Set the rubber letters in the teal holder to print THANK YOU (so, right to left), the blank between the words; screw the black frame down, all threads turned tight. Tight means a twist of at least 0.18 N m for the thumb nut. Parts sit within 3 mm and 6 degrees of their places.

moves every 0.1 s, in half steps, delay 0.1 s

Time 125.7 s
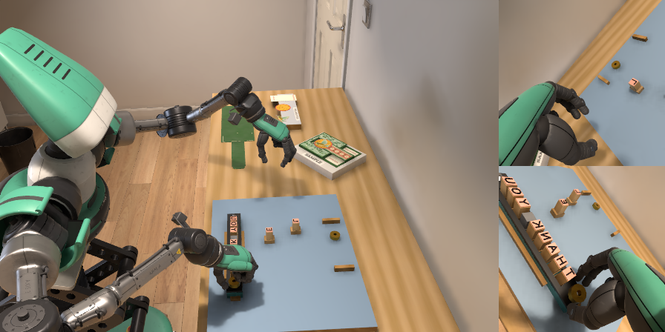C534 R486706435499600500588501548034t515522625i524571626m507571626r490540563l479539557e414647355 L515679516498600501404498526036t515479624i524429625m506427625r490460565l479461559e440676575

Rr500500502 L582528422499502497500t500502500r500500501l500500501
Rr500500502 L581528424499502497500
L581526424i500499500
Rl500500501 L582526422498502499500
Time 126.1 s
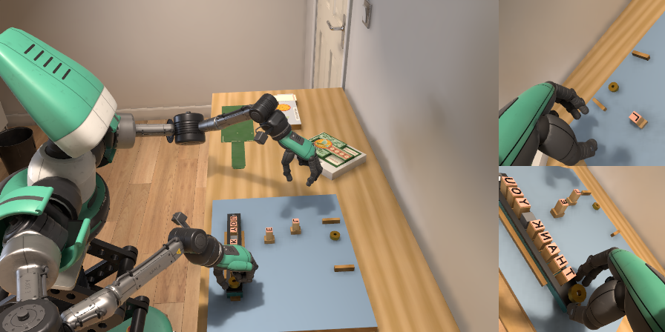C534 R486706435499600500588501548034t515522625i524571626m507571626r490540566l479539559e414647355 L531684501499600501404499528039t515480624i524427625m506426625r490460566l479461560e449673558

L582528422498504499500
L580534425
L567548438
L549560453e499474421
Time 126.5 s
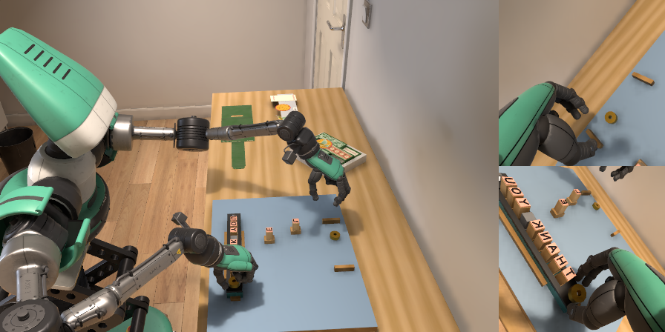C534 R486706435499600500588501548034t515522625i524571626m507571626r490540566l478539560e414647355 L547689485498600501405498530039t515480624i524426625m506426625r490460566l479461560e455665537

L528562475e497490457
L514550493e499502487
L504530501498500499500
L502514501
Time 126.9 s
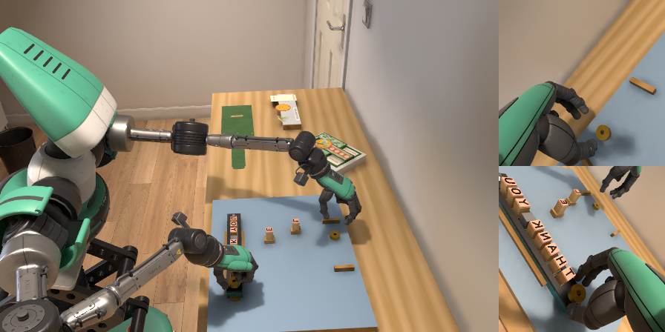C534 R486706435499600500588501548034t515522625i524571626m507571626r490540566l478539560e414647355 L552700481499600501405499530039t515480624i524426625m506426625r490460566l479461560e455662526

hold
L500500500498500499500
hold
L499500502
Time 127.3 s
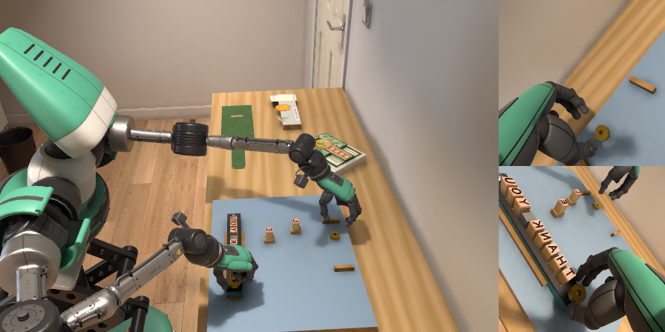C534 R486706435499600500588500548034t515522625i524571626m507571626r490540566l478539560e414647355 L553700480500600500405500530039t515480624i524426625m506426625r490460566l479461560e455663526

hold
hold
L497518501500502500500
L496538499e500514512
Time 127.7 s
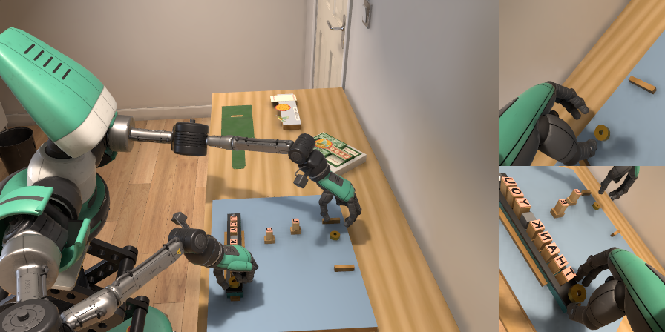C534 R486706435499600500588500548034t515522625i524571626m507571626r490540566l478539560e414647355 L553701480500600500405500530039t515480624i524426625m506426625r490460566l479461560e455663527

L497554501e500520512
L497554501e498520506
L497548501e497522501
L500530500e498514499
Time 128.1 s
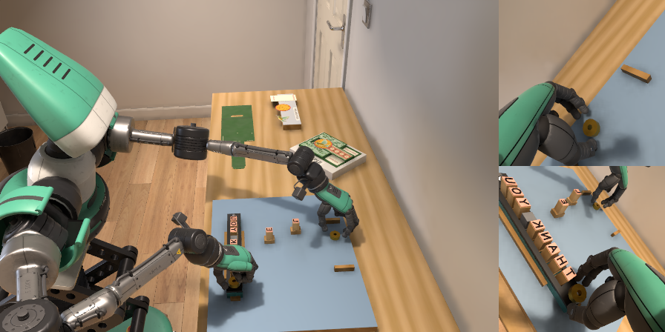C534 R486706435499600500588501548034t515522625i524571626m507571626r490540566l478539560e414647355 L552711480500600500405500531039t515480624i524426625m506426625r490460566l479461560e455667528

L500518500
hold
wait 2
Lt500497500i500502500m500503500
Lt500495500i500505500m500505500
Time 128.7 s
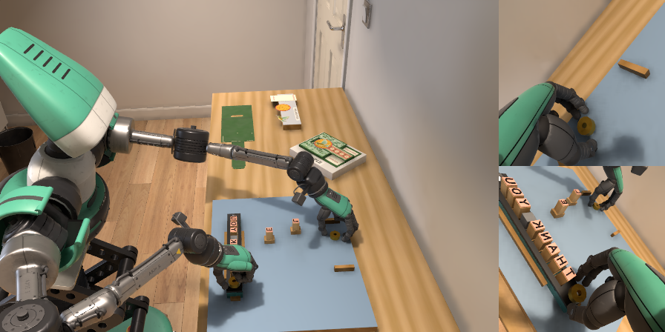C534 R486706435499600500588500548034t515522625i524571626m507571626r490540566l478539560e414647355 L552714480500600500405500531039t515480624i524426625m506427625r490460566l479461560e454668528

hold
Lt500496500i500505500m500505500
Lt500496500i500505500m500505500
Li500505500m500505500
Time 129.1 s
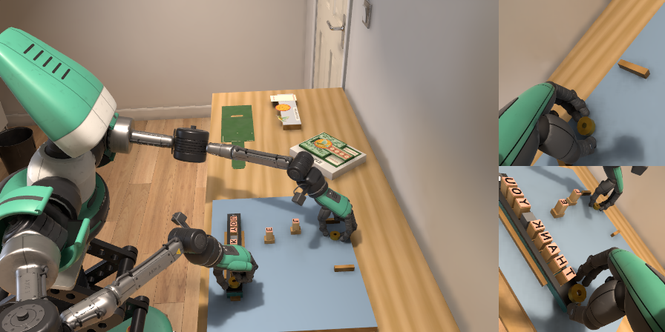C534 R486706435499600500588500548034t515522625i524571626m507571626r490540566l478539560e414647355 L552714480500600500405500531028t515476624i524432625m506434625r490460566l479461560e454668528

Lt500496500i500505500m500505500
Lt500496500i500505500m500505500
Lt500495500i500506500m500505500
Lt500499500i500502500m500501500
